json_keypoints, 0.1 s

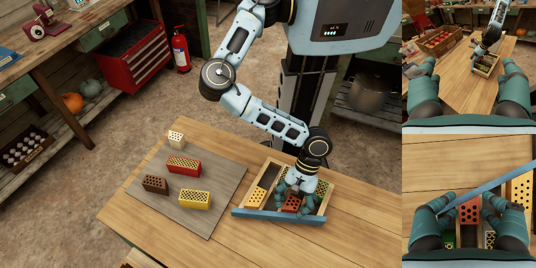R 506 -185 78, 39 -24 -89, -54 -84 -1, 45, tips 19 -30 131, 19 31 131, -19 31 131, -19 -31 131. L 516 133 340, 8 -93 -36, -99 -4 -12, 112, tips 19 66 131, 19 -66 131, -19 -66 131, -19 66 131. Base. Camera 830 -352 824, -64 -11 -76, -3 99 -13
{"right": {"points": [459.8, -156.1, 184.9, 523.7, -157.4, 78.3, 488.6, -211.8, 77.6], "thumb": [18.6, -30.4, 131.1], "index": [18.6, 30.5, 131.2], "middle": [-18.6, 31.2, 130.9], "ring": [-18.6, -31.2, 131.1]}, "left": {"points": [506.6, 244.6, 383.2, 450.6, 130.4, 332.7, 581.3, 135.4, 348.0], "thumb": [18.6, 66.1, 131.0], "index": [18.6, -66.2, 131.0], "middle": [-18.6, -66.2, 131.0], "ring": [-18.6, 66.2, 131.0]}, "base": [0.0, 0.0, 0.000]}

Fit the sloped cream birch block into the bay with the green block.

{"right": {"points": [456.6, -161.1, 209.7, 525.3, -155.7, 103.2, 480.1, -224.4, 102.3], "thumb": [18.6, -39.2, 131.1], "index": [18.6, 39.3, 131.2], "middle": [-18.6, 39.1, 130.9], "ring": [-18.6, -39.1, 131.1]}, "left": {"points": [506.7, 244.5, 383.2, 450.7, 130.3, 332.6, 581.4, 135.3, 348.0]}}
